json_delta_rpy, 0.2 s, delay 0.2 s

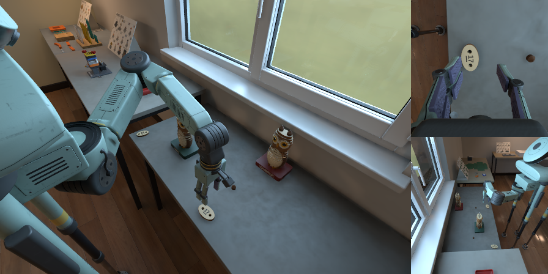R 492 -179 101, 0 0 -100, 100 -5 0, 58. Base. Camera 186 -438 697, 55 51 -66, 68 -73 1

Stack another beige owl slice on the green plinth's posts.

{"arm": {"position": {"x": -1.1, "y": -0.6, "z": -2.9}}}
